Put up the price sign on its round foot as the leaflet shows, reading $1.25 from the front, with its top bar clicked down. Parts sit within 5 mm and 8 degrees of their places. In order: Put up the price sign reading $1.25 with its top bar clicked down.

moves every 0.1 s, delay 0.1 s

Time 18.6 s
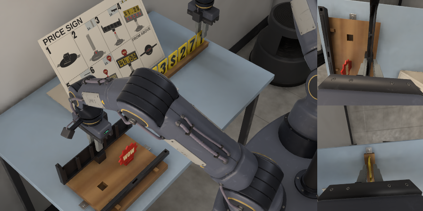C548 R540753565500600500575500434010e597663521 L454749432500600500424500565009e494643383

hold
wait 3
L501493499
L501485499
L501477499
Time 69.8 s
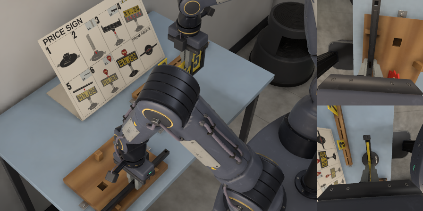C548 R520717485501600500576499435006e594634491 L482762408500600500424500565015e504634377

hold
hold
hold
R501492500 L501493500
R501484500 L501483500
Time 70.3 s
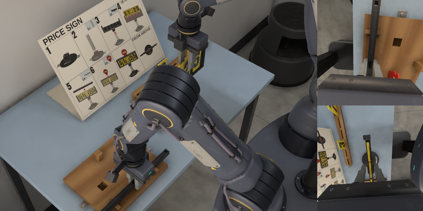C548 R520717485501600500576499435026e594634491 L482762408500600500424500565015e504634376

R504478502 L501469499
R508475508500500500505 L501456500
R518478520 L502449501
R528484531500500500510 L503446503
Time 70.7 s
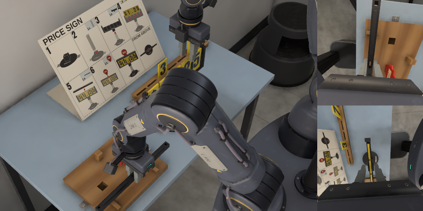C548 R521708487501600500576499435026e597632490 L482749408500600500424500565015e512629369

R535489538 L504446508
R537492540500500500514 L506446512
R537493541 L509449519
R537493540500500500505 L512455526
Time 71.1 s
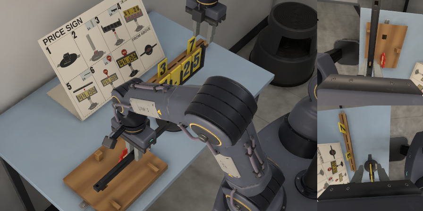C548 R535703502500600500576500435040e611629490 L484726411500600500424500565015e525625359

R538493542 L516461535
R537494541501500500504 L519469541
R534494538 L520479546
R531494534 L521487548
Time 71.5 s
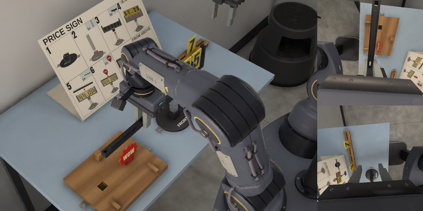C548 R550700520500600500576500435049e621628489 L490709425500600500424500565015e526624360

R523495525 L522493549
R515497516 L523497549
R507498507 L522500546
L520500545
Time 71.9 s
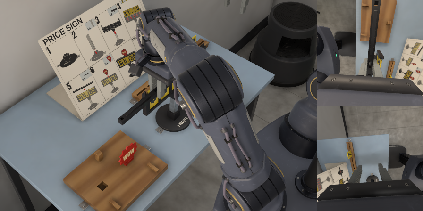C548 R560699532500600500576500435049e624628488 L499705447500600500424500565015e520625374

L519500544
L518501539
L517502535
L514503530
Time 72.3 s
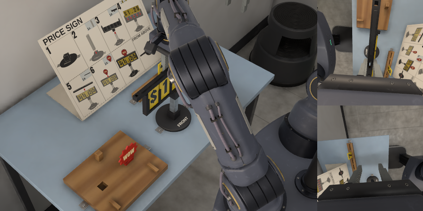C548 R561699533500600500576500435049e625628488 L508706466500600500424500565015e517628390

L510505520
L505506509
L501504501
hold
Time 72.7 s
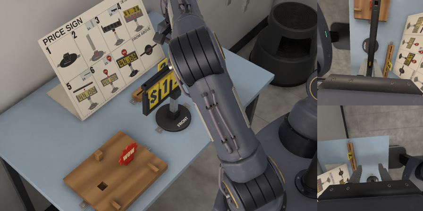C548 R561699533500600500576500435049e625628488 L512708476500600500424500565015e517631399

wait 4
R500499498
L500499498
hold
hold
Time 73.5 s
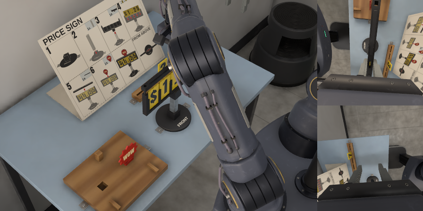C548 R561699532500600500576500435049e625628488 L512708475500600500424500565015e517631399

hold
R500500499 L500502499
L499504498
L499505498
R500499498 L500505499
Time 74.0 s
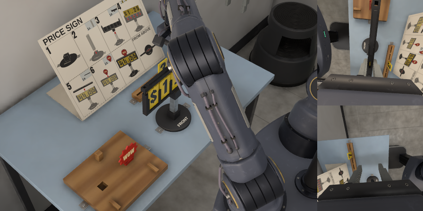C548 R561699532500600500576500435049e624628488 L511710475500600500424500565015e517631399

L501507499
L501509499
L500509498
L500510498500500499500
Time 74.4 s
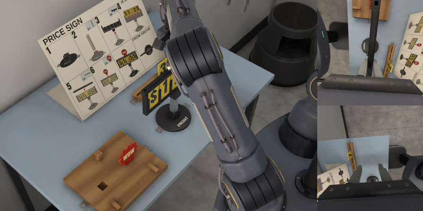C548 R561699532500600500576500435049e624628488 L512712475500600500424500565015e516631400

L500513498
L500516499
hold
hold
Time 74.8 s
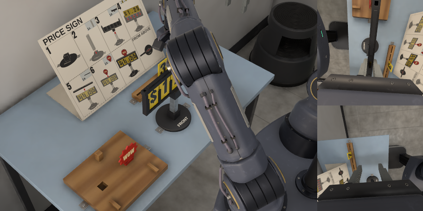C548 R561699532500600500576500435049e624628488 L512713476500600501424500565015e516632400

hold
L500510497
L500505497
L500499498
L501495498
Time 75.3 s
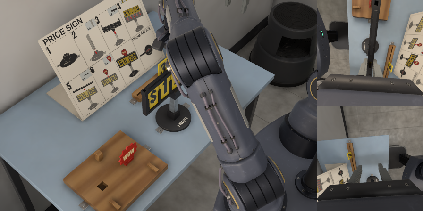C548 R561699532500600500576500435049e624628488 L511713476501600501424500565015e516632400

L501494498
hold
hold
hold
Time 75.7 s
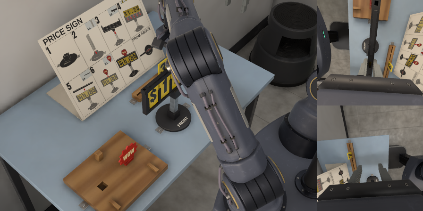C548 R561699532500600500576500435049e624628488 L511711475501600500424501565015e516631400

L501502499
L501505499500500500521
hold
L500501498
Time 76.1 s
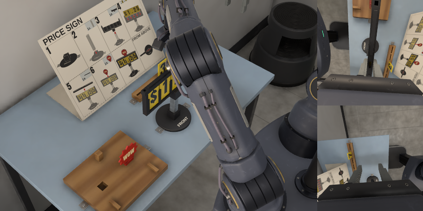C548 R561699532500600500576500435049e624628488 L512713476501600500424500565015e516632400

hold
hold
hold
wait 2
L500493499
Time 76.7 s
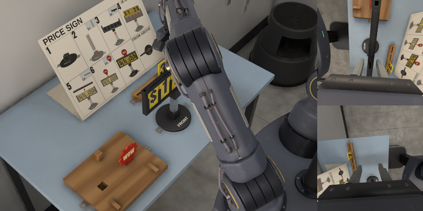C548 R561699532500600500576500435049e624628488 L512713475501600500424501565036e516632400

L500486498
L498480495
L494478490501500500497
L485481479
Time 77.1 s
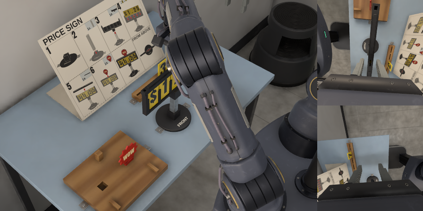C548 R561699532500600500576500435049e624628488 L511708475501600500424501566036e516631398

L477487466
L471492459
L470495457
L469498457499500500497
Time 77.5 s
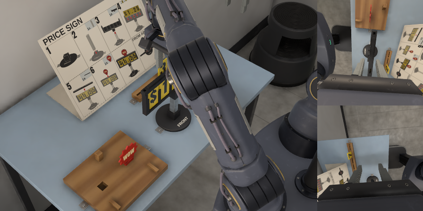C548 R561699532500600500576500435049e624628488 L502702462501600501424500565033e516628386

L470501457499500501496
L471507459
L473514461
L476523466
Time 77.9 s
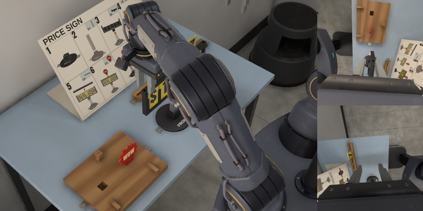C548 R561699532500600500576500435049e624628488 L489703444500600501424500565029e518626373

L480530471
L484535477500500500497
L488538482
L492541487
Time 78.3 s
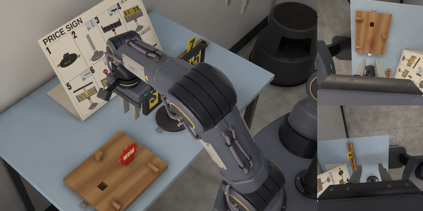C548 R561699532500600500576500435049e624628488 L480715432501600500424500565026e517627369

L495542492500500501500
L497538495
L499532497
L501523498
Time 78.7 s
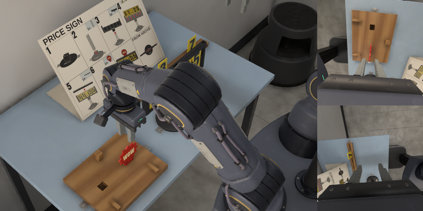C548 R561699532500600500576500435049e624628488 L477733428500600500424500566026e511630373

L501513499
L501505499
hold
hold
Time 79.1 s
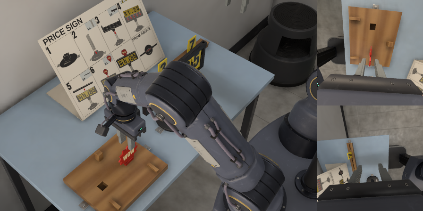C548 R561699532500600500576500435049e624628488 L477740428500600500424500565026e508631376

hold
hold
L500499500
L501500501
L501500500
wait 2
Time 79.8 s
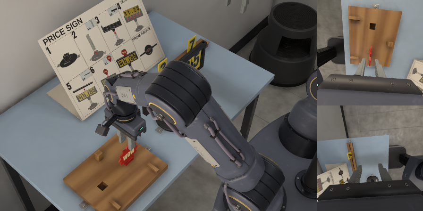C548 R561699532500600500576500435049e624628488 L477740428500600500424500565026e508632376

hold
L501505500
L501512500
L501521499
L500527499
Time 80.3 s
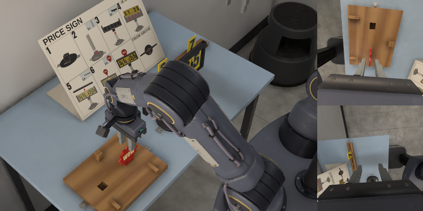C548 R561699532500600500576500435049e624628488 L477743428500600500425500566026e506632377

L500524499
L501516499
L502507499
hold
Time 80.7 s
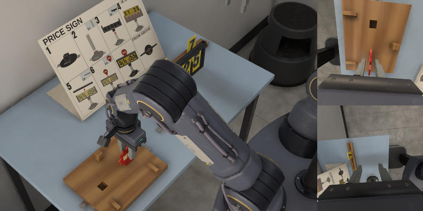C548 R561699532500600500576500435049e624628488 L477753428500600500424500565026e502636381

hold
L500499499500500500474
hold
hold
hold
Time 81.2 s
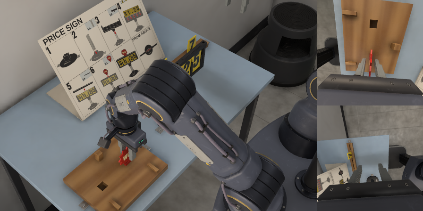C548 R561699532500600500576500435049e624628488 L477754428500600500424500565026e502636382

hold
hold
hold
hold
L501493500
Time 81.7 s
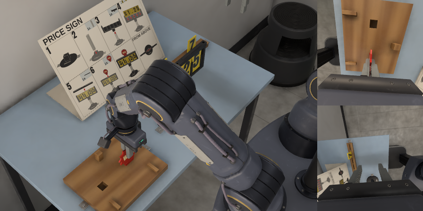C548 R561699532500600500576500435049e624628488 L477754428500600500424500565003e502636382

L500485500
L500472500
L501462499
L501453499
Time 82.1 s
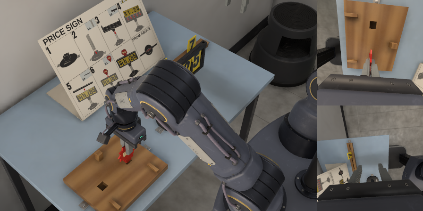C548 R561699532500600500576500435049e624628488 L477747428500600500424500566003e505634379

L501448500
L501445500
L502446501
L504446505
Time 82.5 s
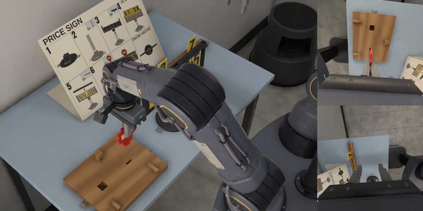C548 R561699532500600500576500435049e624628488 L477726428500600501424500565003e514628370

L507446509
L512450514
L516452520
L521460527
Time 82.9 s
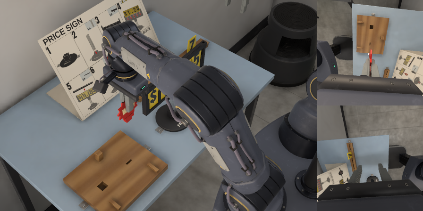C548 R561699532500600500576500435049e624628488 L480703432500600501424500565003e520626366

L525469533
L529480539
L532489542
L532496541
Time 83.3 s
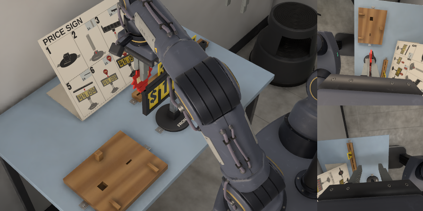C548 R561699532500600500576500435049e624628488 L490688446500600500424500565003e519626373

R501499499 L531500541
L529502539
L527504535
L524506531
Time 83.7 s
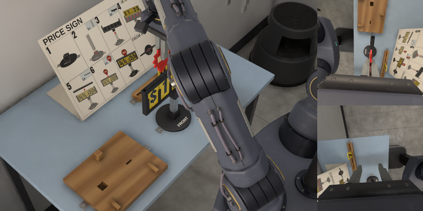C548 R561699532500600500576500435049e624628488 L503688464500600500424500565003e517627387

L520508526
L512509515
L506509505
L502505499
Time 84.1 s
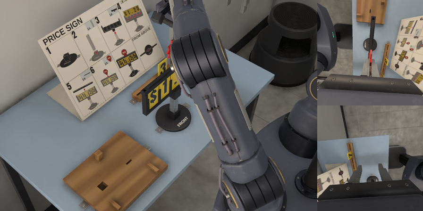C548 R561699532500600500576500435049e624628488 L511692475500600500424500565003e518630397

L500502499
hold
hold
hold
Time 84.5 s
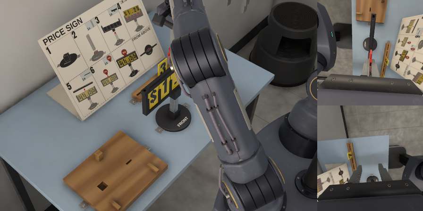C548 R561699532500600500576500435049e624628488 L512693476500600500424500565003e518630397

hold
L501499498
L500499497
hold
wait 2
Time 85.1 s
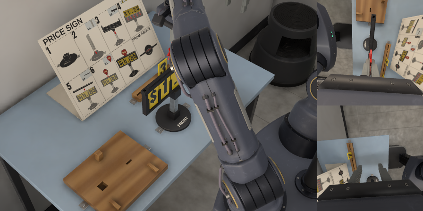C548 R561699532500600500576500435049e624628488 L511693475500600500424500565003e518630397

L501502499
L501505499
L501506499501500500500
L500506499
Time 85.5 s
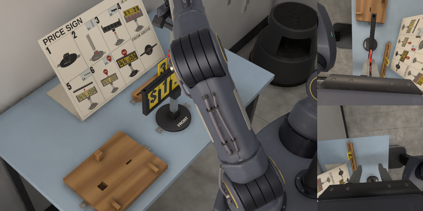C548 R561699532500600500576500435049e624628488 L512695475500600500424500565003e518630397

L500507499
L500508498
L500506498
hold
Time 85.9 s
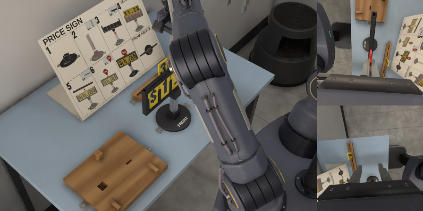C548 R561699532500600500576500435049e624628488 L512698475500600501424500565003e517630397

hold
L501499499
hold
hold
L500499499500500500523
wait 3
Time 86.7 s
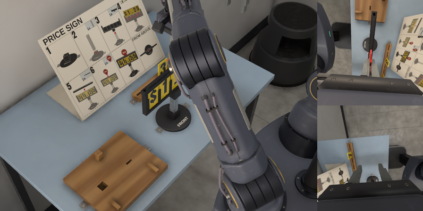C548 R561699532500600500576500435049e624628488 L511698475500600501424500565003e517630397

hold
hold
hold
hold
L501493499
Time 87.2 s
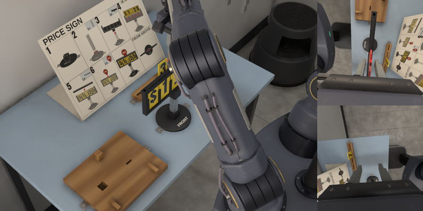C548 R561699532500600500576500435049e624628488 L511698475500600501424500565026e517630397

L501485499
L500474498
L500466497500500500504
L498469490
